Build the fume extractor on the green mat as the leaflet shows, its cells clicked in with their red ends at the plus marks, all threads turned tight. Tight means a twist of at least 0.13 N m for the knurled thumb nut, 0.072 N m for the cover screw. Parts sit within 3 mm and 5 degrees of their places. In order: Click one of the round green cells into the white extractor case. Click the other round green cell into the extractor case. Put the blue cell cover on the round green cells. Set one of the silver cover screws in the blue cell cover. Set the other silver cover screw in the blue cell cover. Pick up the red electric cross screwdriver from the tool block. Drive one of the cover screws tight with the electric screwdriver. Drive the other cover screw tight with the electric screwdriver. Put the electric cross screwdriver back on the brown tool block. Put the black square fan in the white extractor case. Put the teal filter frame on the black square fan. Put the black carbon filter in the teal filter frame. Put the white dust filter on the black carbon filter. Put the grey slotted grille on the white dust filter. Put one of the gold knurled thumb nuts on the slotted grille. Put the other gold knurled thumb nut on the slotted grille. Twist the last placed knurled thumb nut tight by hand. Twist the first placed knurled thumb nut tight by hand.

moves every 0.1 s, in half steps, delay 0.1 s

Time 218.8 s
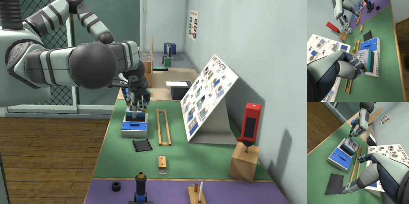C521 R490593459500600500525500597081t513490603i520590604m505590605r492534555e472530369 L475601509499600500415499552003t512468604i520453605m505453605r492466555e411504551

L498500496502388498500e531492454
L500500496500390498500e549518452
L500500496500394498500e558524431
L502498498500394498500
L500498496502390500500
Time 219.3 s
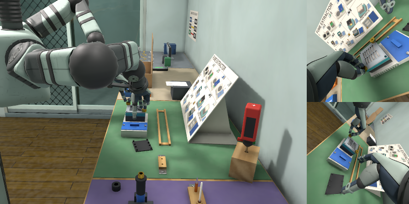C521 R490593459500600500525500597081t513490603i520590604m505590605r492534555e472530369 L475600508500600499409499459003t512468604i520453605m505453605r492466555e422505534

L500502496502398500500
L498514496502438500500
L496522500500492500500
L495518505498552502500e492502549
L493518505498594504500
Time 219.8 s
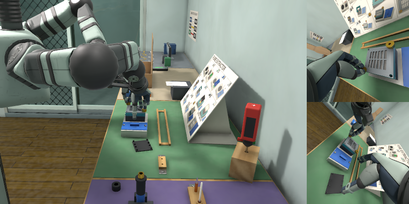C521 R490593458500600500525500597081t513490603i520590604m505590605r492534555e472530369 L476601507501600500426501433002t512468604i520455604m505454604r492466555e427507524

L493518505500608504500
L491518505500608504500i500497502m500498502e450484588
L491518505500606504500m500497502e450474556
L491518505500606504500i501496502e463488545
L493518507500610504500i501495502m500496502e478518553
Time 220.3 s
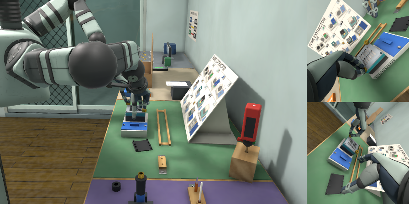C521 R489593458500600500525500597081t513490603i520590604m505590605r492534555e472530369 L476601508501600500402500520001t512469604i519455605m505454605r492466555e414501544

L495518509500616502500i501495502
L495518509500618502500i501494502
L497518508502618502500m501496502
L499518506502618502500i502494502m501496502
L500518504500618502500i502494502
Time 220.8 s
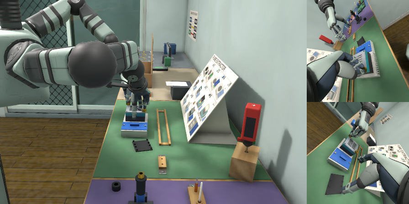C521 R489593458500600500525500597081t513490603i520590604m505590605r492534555e472530369 L476601508500600500467500595002t512468604i519454605m505454605r492466555e417509548

L500518504500618502500
L500518504502618500500i501493502m500496502
L498520502502618500500m500496502
L498518500502614500500
L498510500500580500500
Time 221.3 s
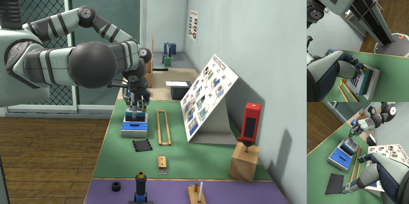C521 R490593458500600500525500597081t513490603i520590604m505590605r492534555e472530369 L477601508500600500565500576003t512468604i520453605m505453605r492466555e431521532

L498498500500536500500i502494502m500496502
L496494502
Lm500497501
Li499503499
Li499505498m500502499
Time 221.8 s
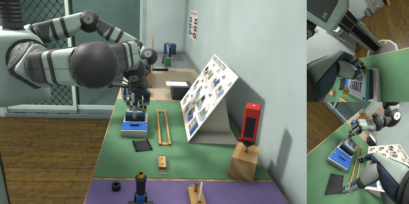C521 R490593459500600500525500597081t513490603i520590604m505590605r492534555e472530369 L477601508499600500576501565007t512468604i521448607m505449607r492466555e432522529

Lm500503498
hold
L496498500500496500500
L496498500500458500500m500501500
L496498502500414498500
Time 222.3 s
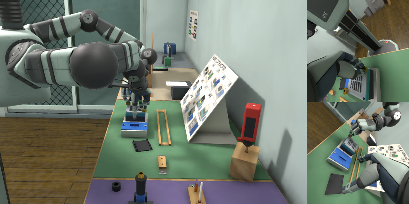C521 R490593458500600500525500597081t513490603i520590604m505590605r492534555e472530369 L477601508499600500568501573004t512468604i520452605m505452605r492466555e431521531

L495498505500390498500
L492498503498386498500e444456575
L494498501498386498500e441460567
L496498500500386498500
L496498498500386500500
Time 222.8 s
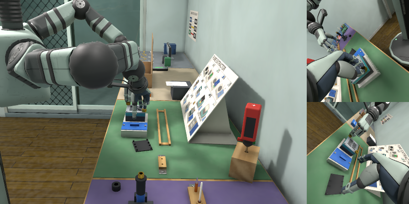C521 R490593459500600500525500597081t513490603i520590604m505590605r492534555e472530369 L476601509500600500472500596003t512468604i520452605m505453605r492466555e417509548

L494498497500386500500
L496500498500386498500e478472501
L496498498500388498500
L498498498500388498500e515478454
L498500496502390498500e533500452
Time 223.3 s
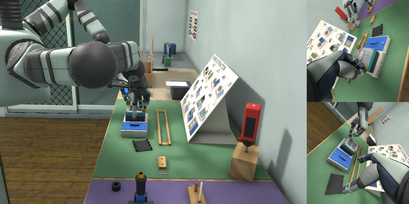C521 R490593459500600500525500597081t513490603i520590604m505590605r492534555e472530369 L475600508499600500404499526003t512468604i520452605m505453605r492466555e413500545

L500500496502394498500e550522448
L500498498500394500500
L502498498500392500500e556516391
L500500496502388498500
L497508494500414498500
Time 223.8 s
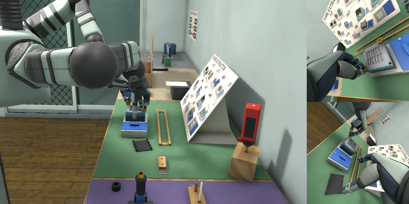C521 R490593458500600500525500597081t513490603i520590604m505590605r492534555e472530369 L475600508500600500424500435003t512468604i520452605m505453605r492466555e425505524

L498520496500458500500
L496522502500516502500
L495518505500572502500i500499501
L493518505500604504500
L493518505500610504500i500497502m500497502e458490604
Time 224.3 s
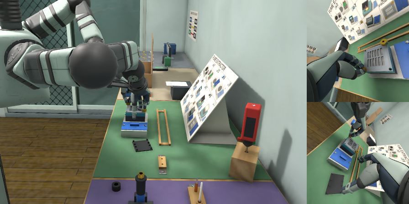C521 R489593458500600500525500597081t513490603i520590604m505590605r492534555e472530369 L476601507502600500410502456001t513469605i520456604m505455604r492466555e423504530

L493518505500606504500m500497502e455488584
L493518505500604504500i501495502m500496502e460502575
L493518507502604504500i501494502
L495518507500610504500m501495502
L497518508500614502500i501493502
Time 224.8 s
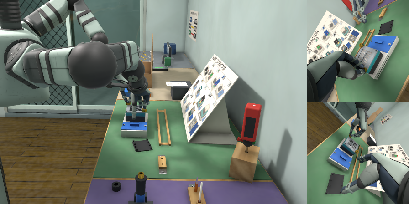C521 R489593458500600500525500597081t513490603i520590604m505590605r492534555e472530369 L476601508500600500411500546001t513468604i519456605m505454605r492466555e413504550

L497518508502618502500
L499518506502618500500i502493502m500495502
L501518506502618500500i502493502
L501518506502616500500
L500518504502616502500
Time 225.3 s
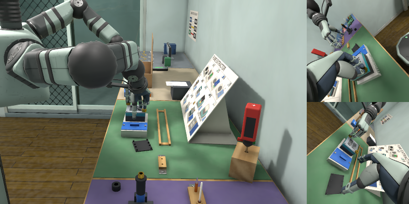C521 R490593458500600500525500597081t513490603i520590604m505590605r492534555e472530369 L477601508501600499495501600003t513468604i520453605m505452605r492466555e421512546

L498520502502618502500i501493502
L498520502502618500500
L498516502502606500500
L498506502502566500500m500498501
L496496502500516500500i501495501
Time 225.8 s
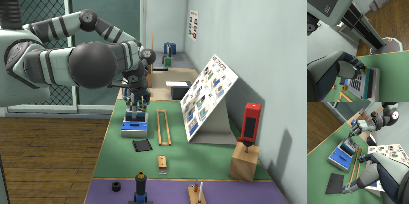C521 R490593458500600500525500597081t513490603i520590604m505590605r492534555e472530369 L477601508499600499574501567005t513468604i520451606m505451606r492466555e433523529

L494494503500456498500m500500501
L492496503500412498500i501499500m500501500
L492496503500392498500i500504499m500502499
L494496501500388498500i499505499m500502499e441458577
L496496500500386498500
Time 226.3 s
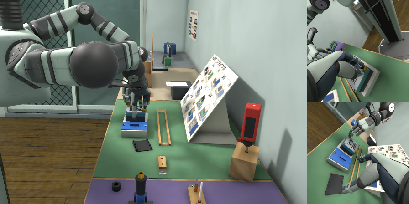C521 R490593459500600500525500597081t513490603i520590604m505590605r492534555e472530369 L476601509499600500511500599005t512468604i521451606m505452606r492466555e423513544

L494498501500386498500
L494498501500386498500
L496500498500386500500
L496500498500386498500
L496500498500386498500
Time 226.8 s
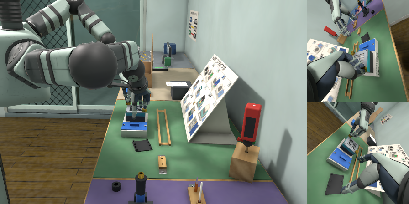C521 R490593459500600500525500597081t513490603i520590604m505590605r492534555e472530369 L475601509499600500420499560004t512468604i520452606m505452606r492466555e412504551

L498498496500388498500e521480453
L500498496500390498500e539506453
L500500496500392498500e554524443
L500500498500394500500
L502498496500390500500e559516386
